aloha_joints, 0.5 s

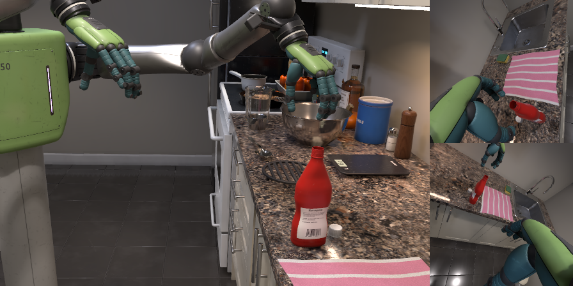R joints 103 25 -69 105 77 -93 57, 494 0 341, 0 0 -100, 93 37 0, 96, tips 15 -12 123, 21 106 124, 4 106 125, -13 107 122, -28 104 102. L joints 93 29 -59 49 60 -81 13, 758 294 299, -1 0 -100, -100 3 1, 58, tips 15 -11 124, 24 -84 126, 6 -84 125, -10 -40 66, -22 -39 59. Camera 1197 -465 510, -64 70 -32, 73 68 3
[1.629, 0.502, -1.024, 0.861, 1.055, -1.413, 0.234, 0.60, 0.015, -0.011, 0.124, 0.024, -0.084, 0.126, 0.006, -0.084, 0.125, -0.010, -0.040, 0.066, -0.022, -0.039, 0.059, 1.804, 0.433, -1.202, 1.834, 1.343, -1.628, 0.998, 1.00, 0.015, -0.012, 0.123, 0.021, 0.106, 0.124, 0.004, 0.106, 0.125, -0.013, 0.107, 0.122, -0.028, 0.104, 0.102]

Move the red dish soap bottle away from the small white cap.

[1.621, 0.417, -1.024, 0.673, 1.037, -1.315, 0.150, 0.58, 0.015, -0.011, 0.124, 0.024, -0.082, 0.126, 0.006, -0.082, 0.125, -0.010, -0.040, 0.066, -0.021, -0.039, 0.060, 1.803, 0.433, -1.202, 1.834, 1.344, -1.628, 0.998, 1.00, 0.015, -0.012, 0.123, 0.021, 0.106, 0.124, 0.004, 0.106, 0.125, -0.013, 0.107, 0.122, -0.028, 0.104, 0.102]
